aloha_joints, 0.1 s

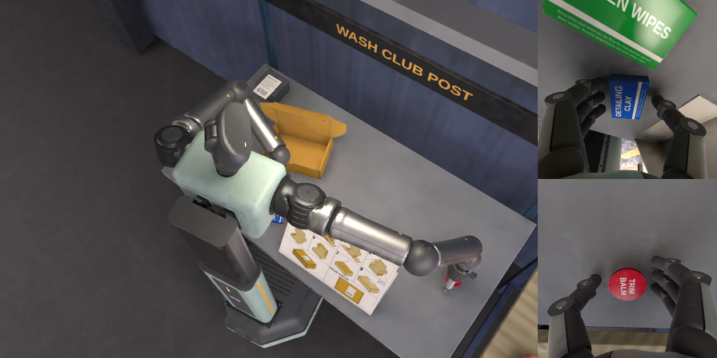R joints 65 93 -113 72 -44 15 79, 239 -731 18, 0 1 -100, 100 -8 0, 73, tips 0 -48 145, 23 42 147, 0 43 147, -23 42 147. L joints 74 1 -119 115 -61 -17 -53, 196 -31 23, -21 -6 -98, 29 -96 0, 68, tips 0 45 145, 23 -40 147, 0 -40 147, -23 -40 147. Torso joints 819. Base. Camera -398 -545 1864, 34 30 -89, 48 -87 -11
[1.284, 0.024, -2.081, 2.014, -1.070, -0.304, -0.925, 0.54, 0.000, 0.045, 0.145, 0.023, -0.040, 0.147, 0.000, -0.040, 0.147, -0.023, -0.040, 0.147, 1.136, 1.619, -1.971, 1.255, -0.770, 0.259, 1.386, 0.58, 0.000, -0.048, 0.145, 0.023, 0.042, 0.147, 0.000, 0.043, 0.147, -0.023, 0.042, 0.147, 0.819, 0.000, 0.000, 0.000]

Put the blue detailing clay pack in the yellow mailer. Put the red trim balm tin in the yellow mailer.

[1.280, 0.024, -2.085, 2.008, -1.066, -0.307, -0.931, 0.42, 0.000, 0.039, 0.145, 0.023, -0.028, 0.147, 0.000, -0.028, 0.147, -0.023, -0.028, 0.147, 1.132, 1.614, -1.973, 1.250, -0.764, 0.262, 1.388, 0.46, 0.000, -0.042, 0.145, 0.023, 0.030, 0.147, 0.000, 0.031, 0.147, -0.023, 0.030, 0.147, 0.819, 0.000, 0.000, 0.000]
